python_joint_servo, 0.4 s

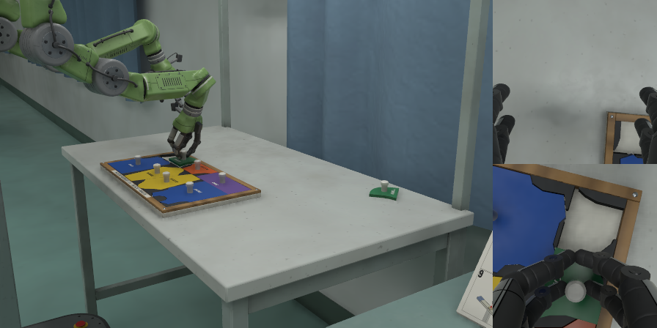R joints -10 -3 49 42 61 -111 29, 485 -17 53, -13 40 -91, 95 30 0, 0, tips 18 -6 146, 18 7 146, -18 16 146, -18 -15 146. L joints -1 -24 77 55 31 -104 128, 565 200 187, 38 3 -93, 8 -100 0, 126, tips 18 74 147, 18 -74 146, -18 -74 147, -18 75 146. Torso joints 801. Base. Camera -188 -1602 491, 48 83 -27, 86 -50 -2
right.servo_j([-0.182, -0.045, 0.847, 0.739, 1.063, -1.945, 0.506])
right.gripper.move(0.000)
right.move_thumb(0.018, -0.006, 0.146)
right.move_index(0.018, 0.007, 0.146)
right.move_middle(-0.018, 0.016, 0.146)
right.move_ring(-0.018, -0.015, 0.146)
left.servo_j([-0.013, -0.422, 1.348, 0.960, 0.535, -1.812, 2.226])
left.gripper.move(0.126)
left.move_thumb(0.018, 0.074, 0.147)
left.move_index(0.018, -0.074, 0.146)
left.move_middle(-0.018, -0.074, 0.147)
left.move_ring(-0.018, 0.075, 0.146)
torso.move(0.801)
base.move(0.000, 0.000, 0.000)

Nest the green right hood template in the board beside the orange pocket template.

right.servo_j([-0.181, -0.033, 0.821, 0.732, 1.049, -1.918, 0.482])
right.move_thumb(0.018, -0.004, 0.145)
right.move_index(0.018, 0.004, 0.144)
right.move_middle(-0.018, 0.011, 0.145)
right.move_ring(-0.018, -0.011, 0.145)
left.move_index(0.018, -0.075, 0.147)
